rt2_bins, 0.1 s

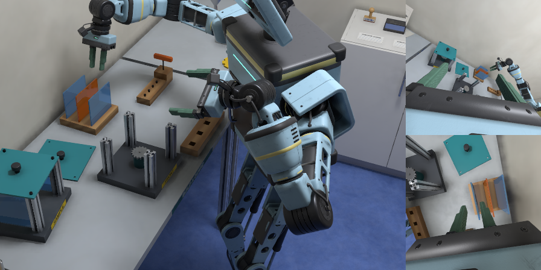R 468 -450 254, 22 20 -95, 70 -71 0, 30. L 377 197 530, 61 -74 -29, -63 -68 39, 110. Base. Camera 792 1300 1325, -31 -72 -62, -93 37 3

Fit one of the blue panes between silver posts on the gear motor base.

0 128 128 128 128 128 128 186 128 128 128 128 128 128 0 128 128 128
